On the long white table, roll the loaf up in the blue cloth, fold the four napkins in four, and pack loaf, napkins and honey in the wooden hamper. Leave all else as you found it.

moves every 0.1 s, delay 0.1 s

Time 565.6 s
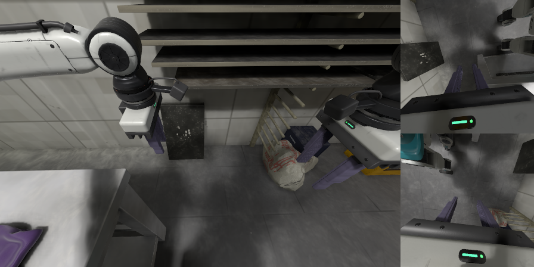C546 R572582296500600500498500600061e635530258 L473584318500599513502513401031e401520288 E500545

B489500500
B490500500
B490500500
B490500500
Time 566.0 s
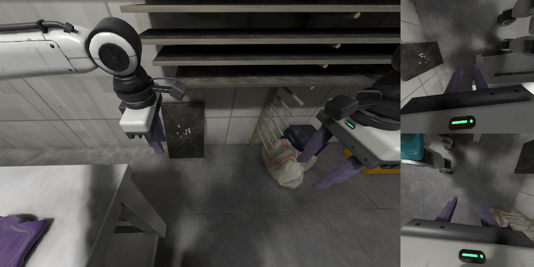C546 R572582296500600500498500600061e635530258 L473584318500599513502513401031e401520288 E500545

B490500500
B491500500
B492500500
B492500500
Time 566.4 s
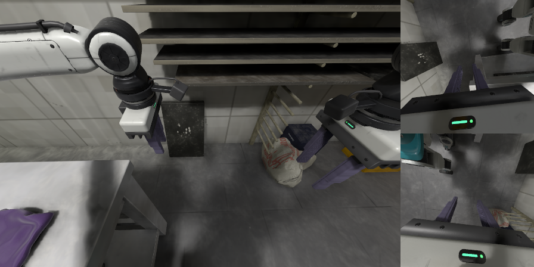C546 R572582296500600500498500600061e635530258 L473584318500599513502513401031e401520288 E500545

B492500500
B493500500
B494500500
B495500500
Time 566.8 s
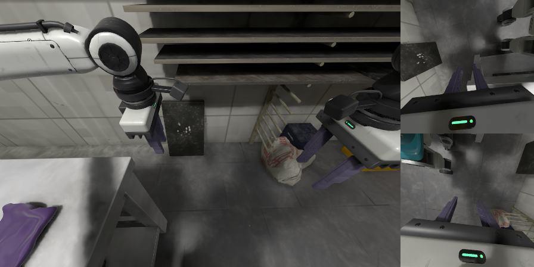C545 R572582296500600500498500600061e635530258 L473584318500599513502513401031e401520288 E500545

B496500500
B496500500
hold
B498500500
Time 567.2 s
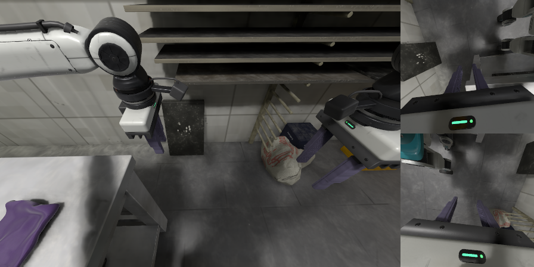C546 R572582296500600500498500600061e635530258 L473584318500599513502513401031e401520288 E500545

hold
hold
hold
hold
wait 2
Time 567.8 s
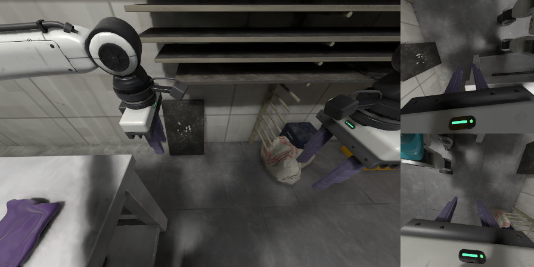C546 R572582296500600500498500600061e635530258 L473584318500599513502513401031e401520288 E500545

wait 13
E510500
E532497
E563494
E595491
E622488
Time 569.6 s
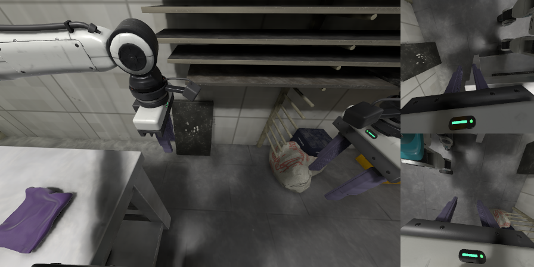C545 R579583288500600500510500600061e637530242 L483584321502599513490513401031e408520299 E507544

E641486
E649486
E645486
E631487
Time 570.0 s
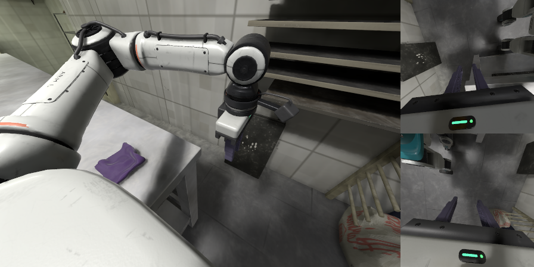C542 R597584238500600500562500578061e621531168 L535585318508599510438513422031e460521340 E539541

E607490
E574493
E541496
hold
